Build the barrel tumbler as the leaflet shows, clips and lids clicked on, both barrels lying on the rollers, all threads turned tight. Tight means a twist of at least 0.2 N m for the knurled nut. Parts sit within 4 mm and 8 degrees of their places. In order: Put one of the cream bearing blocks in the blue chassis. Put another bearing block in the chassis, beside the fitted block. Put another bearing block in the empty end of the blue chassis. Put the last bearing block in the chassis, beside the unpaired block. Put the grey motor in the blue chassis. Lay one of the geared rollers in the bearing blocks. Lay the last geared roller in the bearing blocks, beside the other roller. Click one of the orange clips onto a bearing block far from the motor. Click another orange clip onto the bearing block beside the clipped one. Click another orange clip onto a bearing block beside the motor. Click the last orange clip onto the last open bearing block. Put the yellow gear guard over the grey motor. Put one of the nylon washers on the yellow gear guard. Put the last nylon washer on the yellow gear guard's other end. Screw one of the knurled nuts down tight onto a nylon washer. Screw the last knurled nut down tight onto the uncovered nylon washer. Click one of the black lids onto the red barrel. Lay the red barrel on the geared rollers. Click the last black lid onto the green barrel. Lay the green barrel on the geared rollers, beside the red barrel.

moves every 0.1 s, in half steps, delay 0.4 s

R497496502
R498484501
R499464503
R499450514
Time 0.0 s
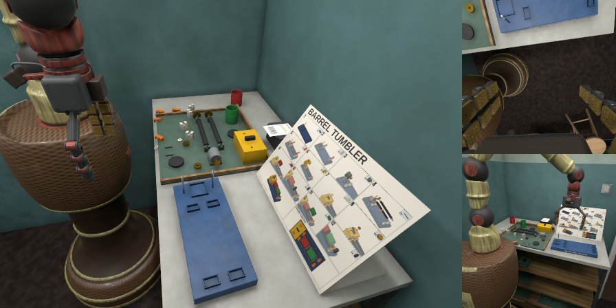C538 R434582349500600501518501402132e377461420

R501446532500496500500
R505468558500494500500
R509500581500492500460
R511526599500490500460
R513534602502488499460
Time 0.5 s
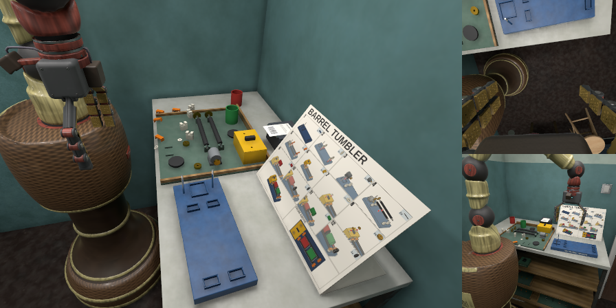C538 R434573352500600501519501402132e374459424

R511536603502488499460
R510538601502490499460
R511538603502490499460
R513538602502488499460
R513536602502488499460
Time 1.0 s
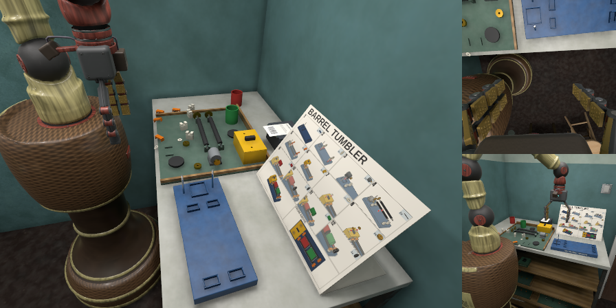C538 R438579376499600500528500404105e368458434

R511536603503490498460
R513536602503490498460
R513538602503488498460
R511538603503488498464
R513536602503488498500
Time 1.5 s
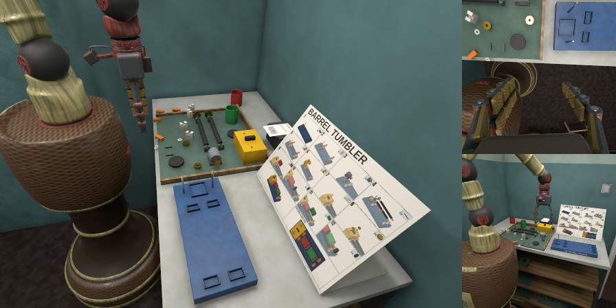C538 R441589402499600499536499407076e366458439

R513538602502490499500
R513538602503490501500
R513538602504488500500
R513538602503488498500
R512538600503490498500
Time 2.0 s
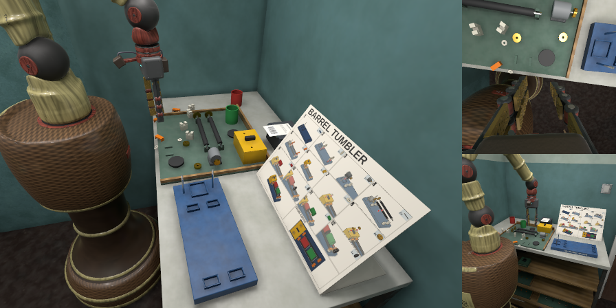C538 R445599429500600499546499411032e369459441

R512538600504490500500
R515536601504488500500
R515536601503488498500
R512540593503490498500
R508546579504492500500
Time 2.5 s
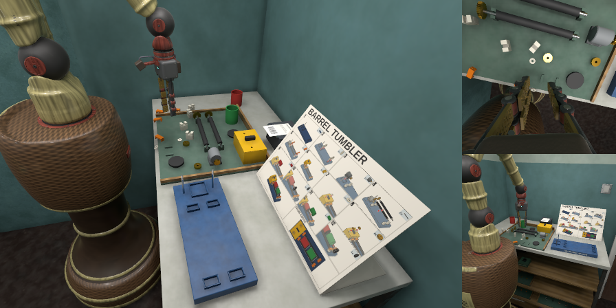C538 R449610456500600498554499416031e381462446

R506544552
R503540524504498500500
R501526506
R499510498
hold
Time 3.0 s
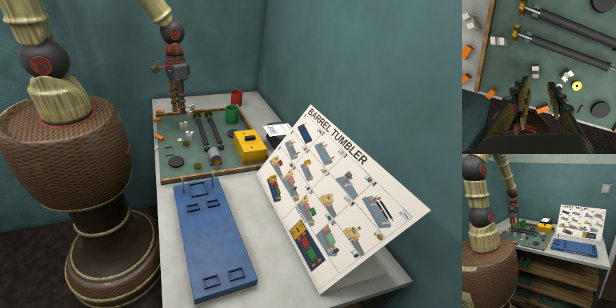C538 R452621478500600499561499421031e394468456

hold
hold
hold
hold
R498496497
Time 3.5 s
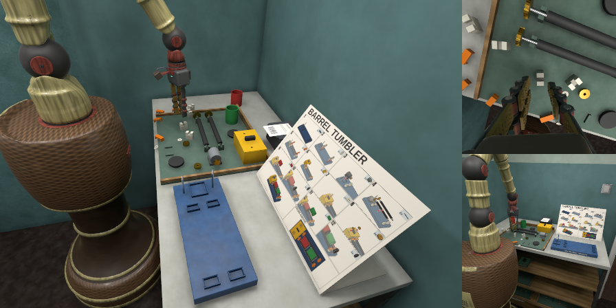C538 R452625479500600500561500421031e396470458

hold
hold
hold
R501518497500502500500
R501538495
R501554495500504500500
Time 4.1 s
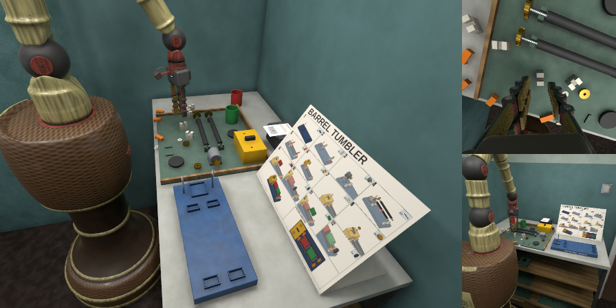C538 R452625479500600500561500421031e396470457

R502554496
R499546498
R496532498
R496514498
R498502497
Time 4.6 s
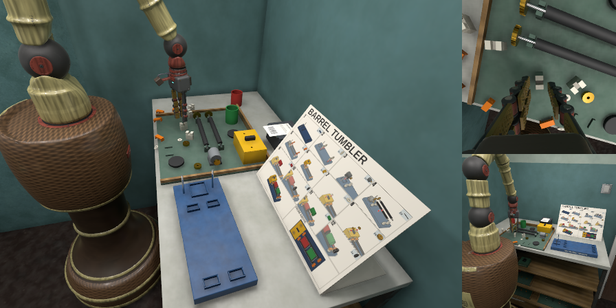C538 R453634478500600500559500419031e405475460

hold
R499496498500500500476
hold
R499498498
hold
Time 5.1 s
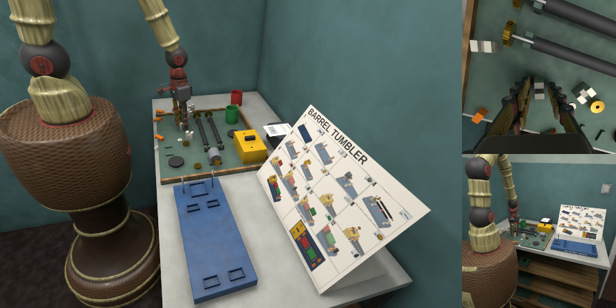C538 R453640478500600500559500419031e408478462

hold
hold
hold
hold
hold
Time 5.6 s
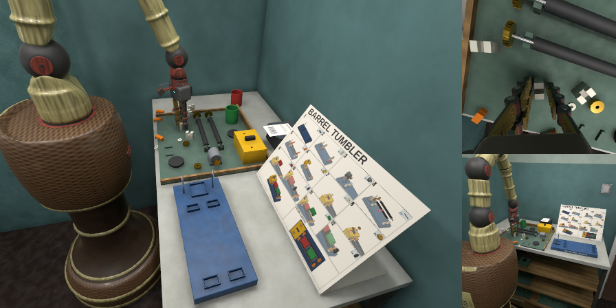C538 R453640478500600500559500419018e408478462

hold
hold
hold
R499474498
R499448498
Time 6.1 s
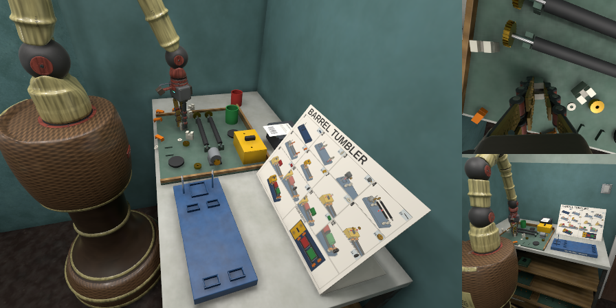C538 R453640478500600500559500419015e408478462

R498418497
R498402492
R507394477
R514400457498502501500
R525426429498506501500
R532454406498506501500
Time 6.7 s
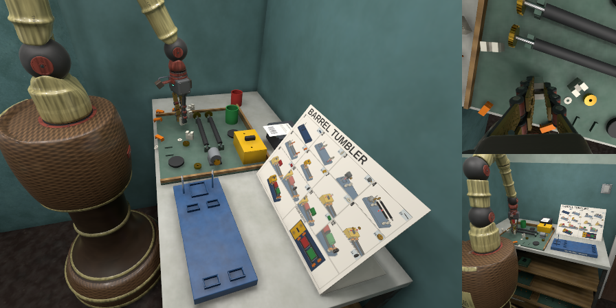C538 R453628478501600500559500419015e397470457

R535480392498506501500
R536492389498506501500
R536498389497506499500
R535498388497506499500
R535496388497506499500
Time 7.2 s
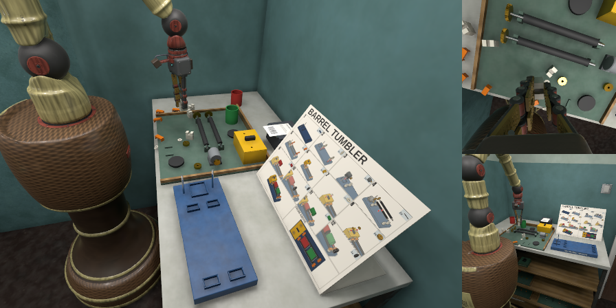C538 R458609462500600501557501418015e388464448

R535498388497508499500
R535498388497508499500
R535500388497506499500
R536498389497506499500
R536498389497506499500
